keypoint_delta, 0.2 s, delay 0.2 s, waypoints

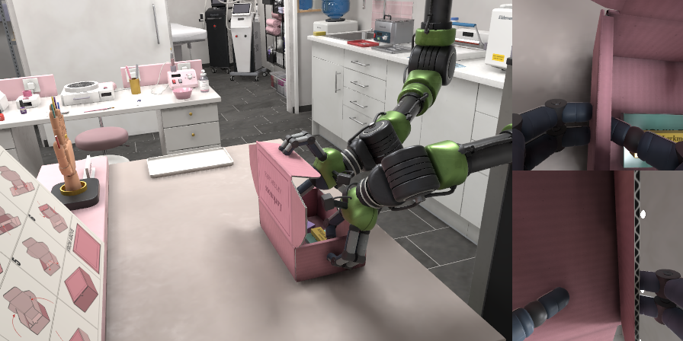R 26 344 833, -93 -25 -28, 24 -97 7, 48, tips 0 -33 130, 12 32 131, -12 32 131. L 118 494 715, -43 90 -4, -25 -8 96, 5, tips 0 10 128, 12 -12 130, -12 -11 130. Base. Camera 527, -2 39 92, 100 5 0

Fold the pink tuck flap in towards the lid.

R504496501505519501483550495t500501500i500494499m500495499 L500502502503501492501500501t500489493i500509495m500509496 B500499500
